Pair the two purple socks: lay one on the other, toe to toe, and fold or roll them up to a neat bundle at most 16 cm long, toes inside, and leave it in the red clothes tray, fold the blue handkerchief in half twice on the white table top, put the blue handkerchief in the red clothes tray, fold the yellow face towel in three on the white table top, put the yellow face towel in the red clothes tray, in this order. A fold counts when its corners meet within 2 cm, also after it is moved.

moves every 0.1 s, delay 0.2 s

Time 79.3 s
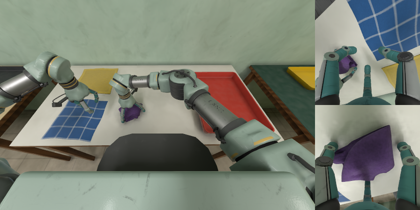C555 R457644343500600500553500415142t500418647i571541647m429541646e523569322 L410616334500600500400500501060t500538647i533481646m467481647e365565281 E500554

Rt500508500i491494500m510494500
Rt500506500i490494500m510494500
Rt500505500i490494500m510494500
Rt500506500i490495500m510494500
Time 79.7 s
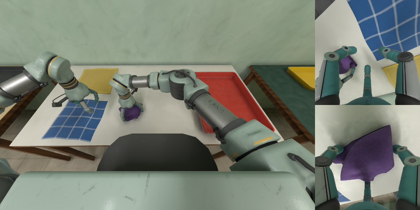C555 R457644343500600500553500415118t500432647i558533647m443533647e523569322 L410616334500600500400500501060t500538647i533481646m467481647e365565281 E500554

Rt500507500i490494500m510494500
Rt500508500i490494500m510494500
Rt500508500i490494500m510494500
Rt500509500i490494500m510494500
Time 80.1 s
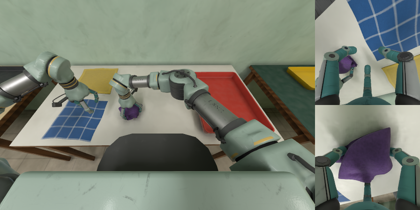C555 R457644343500600500553500415094t500440647i546527647m455526647e523569322 L410616334500600500400500501060t500538647i533481646m467481647e365565281 E500554

Rt500509500i490494500m510494500
Rt500509500i489494500m511494500
Rt500511500i489494500m511494500
Rt500512500i489494500m511494500
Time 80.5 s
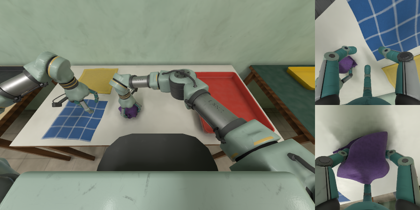C555 R457644343500600500553500415070t500451647i535520647m466520647e523569322 L410616334500600500400500501060t500538647i533481646m467481647e365565281 E500554

Rt500512500i489494500m510494500
Rt500513500i494497500m505497500
Rt500513499i495497499m505497499
R501499499t500502499i496497498
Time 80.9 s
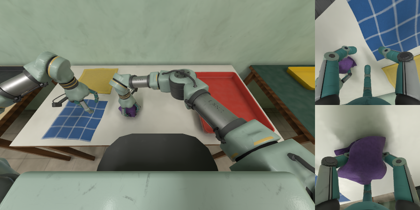C555 R457644343500600500553500415047t500462647i525514647m476514647e523569322 L410616334500600500400500501060t500538647i533481646m467481647e365565281 E500554

Rt500504498i490494497m510494497
Rt500506497i486492495m514492495
Rt500509497i486492494m514492494
Ri489494495
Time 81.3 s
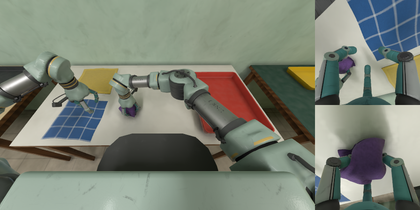C555 R457644343500600500553500415033t500471646i519511646m481511646e523569322 L410616334500600500400500501060t500538647i533481646m467481647e365565281 E500554

hold
Rm510496496
R501498499
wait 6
R501498499
hold
hold
hold
hold
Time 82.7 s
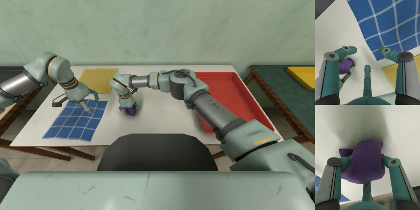C555 R457644343500600500553500415025t500475645i516508645m484508645e523569322 L410616334500600500400500501060t500538647i533481646m467481647e365565281 E500554

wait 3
R501494498
R501487498
R501476499
R502465499
R502455499
R502449499
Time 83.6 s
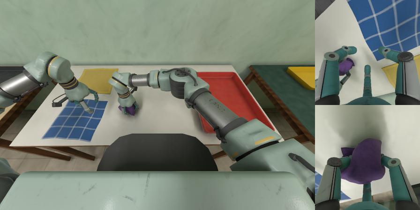C555 R457641342500600500553500415025t500475645i516508645m484508645e524567322 L410616334500600500400500501060t500538647i533481646m467481647e365565281 E500554

R501451499e502472502
R501459499
R501471499
R501484499
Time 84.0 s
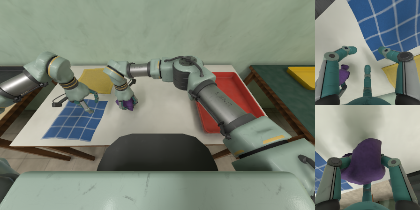C555 R457625343500600500553500415025t500475645i516508645m484507645e525555324 L410617334500600500400500501060t500538647i533481646m467481647e365565281 E500554

hold
hold
hold
hold
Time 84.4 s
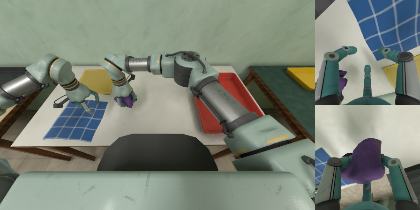C555 R457621343500600499553500415025t500475645i516508645m484507645e525554324 L410618334500600500400500501060t500538647i533481646m467481647e365566281 E500554

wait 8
R512495501
R525491505
R544486511
R557483514501500500500
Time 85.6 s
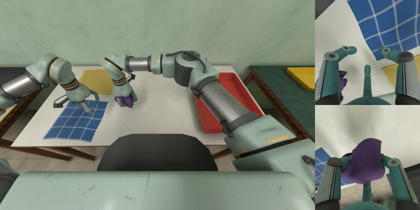C555 R460620343500600500553500415025t500475645i516508645m484507645e528553325 L410618334500600500400500501060t500538647i533481646m467481647e365566281 E500554

R567483517501501500500e561490510
R571484517502503500500e563490507
R573488518502505499500e564495503
R573490518503506499500e563493499
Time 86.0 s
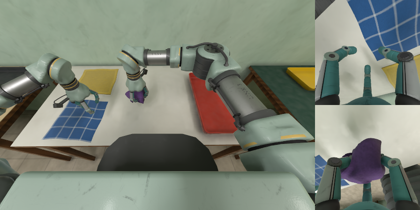C555 R477615348500600501552501415025t500475645i516508645m484507645e542550328 L410617334500600500400500501060t500538647i533481646m467481647e365565281 E500554

R573494518504507499500 L500498499
R574497518505508499500
R574499517505508499500
R574500518505509498500t500505499
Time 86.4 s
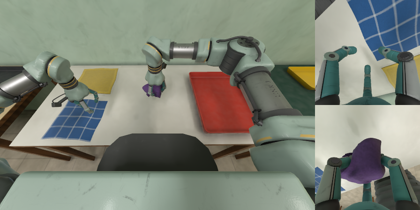C555 R500611354501600504547504412024t500475645i516507645m484508645e564546328 L410616333500600500400500501060t500538647i533481646m467481647e365565281 E500554

R573500518505509498500
R573500518506509498500
R573500518506509499500i490496496
R573500518506509499500m510495496
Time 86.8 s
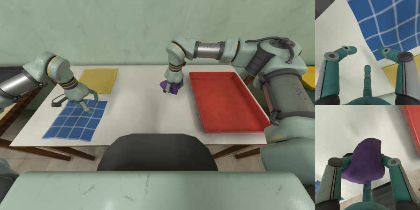C555 R524612360503599510538508408024t500476645i516507645m484508645e583545323 L410616333500600500400500501060t500538647i533481646m467481647e364565280 E500554

R574500518506509499500
R574500518506509498500t500505499i489497496
R574500518506509498500i489497496
R573500518505510498500m510495496
